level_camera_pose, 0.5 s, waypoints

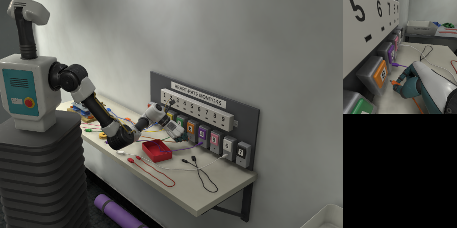R 82 914 1733, 46 82 34, 58 1 -81, 0, tips 20 36 125, 17 56 125, 6 45 63, -10 43 55, -22 42 51. Base. Camera 1829, 0 41 91, 100 -1 0
R521728683546582534558501419000t500500500i500500500m500500500r500500500l500500500 B500500500

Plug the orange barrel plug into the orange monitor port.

R520728686542582538567500425000t502533484i506469482r501499501l501500500
